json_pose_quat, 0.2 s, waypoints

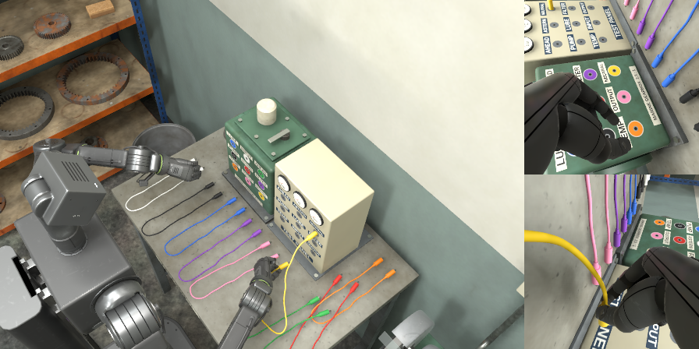R 503 -168 38, 79 -8 -61, 11 99 0, 0, tips 13 31 104, 13 47 105, 5 37 54, -8 33 50, -18 34 45. L 469 217 156, 69 28 -67, -38 93 0, 8, tips 13 -24 105, 13 -54 105, 5 -36 62, -8 -34 56, -18 -32 50. Base. Camera 74 -689 1464, 35 47 -81, 80 -60 -1
{"right": {"position": [0.503, -0.168, 0.038], "rotation": [0.442, 0.050, 0.895, -0.023], "gripper": 0.000, "thumb": [0.013, 0.031, 0.104], "index": [0.013, 0.047, 0.105], "middle": [0.005, 0.037, 0.054], "ring": [-0.008, 0.033, 0.050], "little": [-0.018, 0.034, 0.045]}, "left": {"position": [0.469, 0.217, 0.156], "rotation": [0.398, -0.175, 0.897, 0.080], "gripper": 0.008, "thumb": [0.013, -0.024, 0.105], "index": [0.013, -0.054, 0.105], "middle": [0.005, -0.036, 0.062], "ring": [-0.008, -0.034, 0.056], "little": [-0.018, -0.032, 0.050]}, "base": [0.000, 0.000, 0.000]}

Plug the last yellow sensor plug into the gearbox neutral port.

{"right": {"position": [0.489, -0.165, 0.059], "thumb": [0.013, 0.040, 0.101], "index": [0.015, 0.038, 0.102], "middle": [0.005, 0.038, 0.054], "ring": [-0.009, 0.034, 0.049], "little": [-0.018, 0.035, 0.044]}, "left": {"position": [0.468, 0.217, 0.156], "thumb": [0.013, -0.025, 0.104], "ring": [-0.009, -0.034, 0.056]}}
